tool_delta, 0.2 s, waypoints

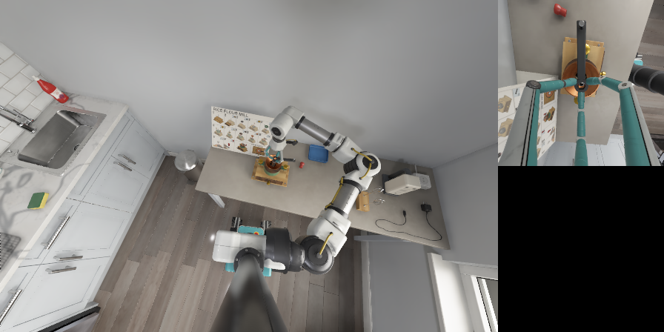R 150 859 432, 6 100 -2, -59 2 -81, 20, tips 0 -16 198, 15 9 199, -14 9 198. Base. Camera 1080, 0 91 41, 100 0 0

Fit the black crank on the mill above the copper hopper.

R497502511501499501485t500519493i472485487m525485489 B500500500
